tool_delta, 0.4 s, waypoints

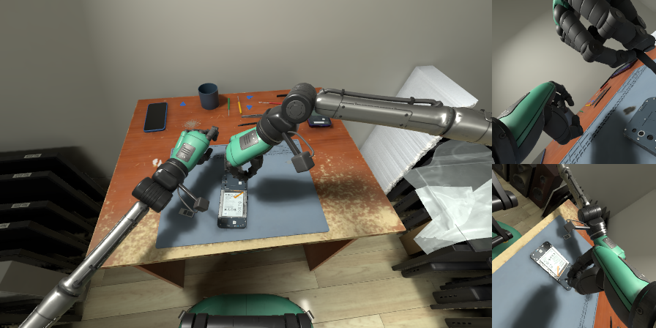R -1 413 277, 5 99 9, -99 6 -13, 0, tips 13 38 124, 21 48 122, 4 54 123, -9 33 67, -19 34 62. L -94 434 401, 26 63 73, -38 76 -52, 10, tips 17 -29 107, 18 -65 108, 6 -43 74, -10 -40 66, -21 -40 60. Base. Head 0 44. Camera 1258, 0 80 60, 100 0 0

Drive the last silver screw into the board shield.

R499501501502501520501t498508497i500499500m501495498r500500500l501500500 L500500500500500500499t500500500i500501500m500500500r500500499l500500500 B500500500 E500500
